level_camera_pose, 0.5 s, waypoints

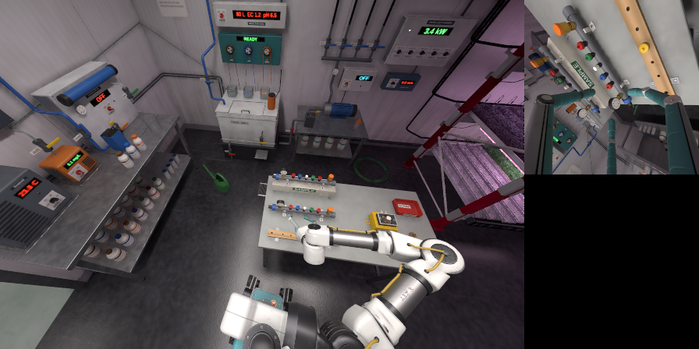R 191 917 377, -2 70 71, -93 24 -26, 72, tips 0 -43 199, 37 21 200, -37 21 199. Base. Camera 1115, 0 80 61, 100 0 0
R548729344498570571407524474072t500500500i500500500m500500500 B500500500

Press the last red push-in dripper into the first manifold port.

done
